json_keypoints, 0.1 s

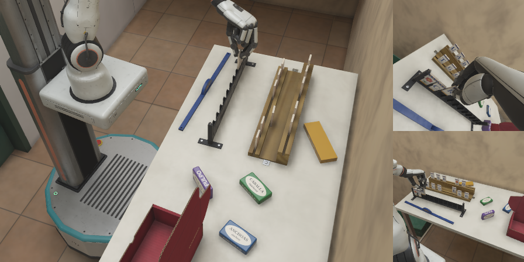R 504 333 135, 12 -32 -94, 99 12 9, 2, tips 21 53 176, 34 75 179, 9 76 177, -14 61 79, -31 60 72. Base. Camera 934 -836 1118, -31 58 -75, 89 45 -2
{"arm": {"points": [489.3, 370.7, 248.2, 493.5, 331.4, 134.4, 514.8, 333.9, 136.3], "thumb": [21.3, 52.9, 176.4], "index": [33.8, 75.0, 178.6], "middle": [9.0, 76.4, 177.4], "ring": [-14.2, 61.1, 79.4], "little": [-31.3, 59.7, 71.8]}, "base": [0.0, 0.0, 0.000]}

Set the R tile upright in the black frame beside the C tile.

{"arm": {"points": [488.9, 370.5, 243.3, 494.0, 331.3, 129.6, 513.8, 333.7, 131.4], "thumb": [23.4, 67.7, 171.8], "index": [31.9, 67.1, 175.8], "middle": [8.7, 71.2, 174.9], "ring": [-14.4, 61.5, 79.1], "little": [-30.7, 59.6, 71.7]}}
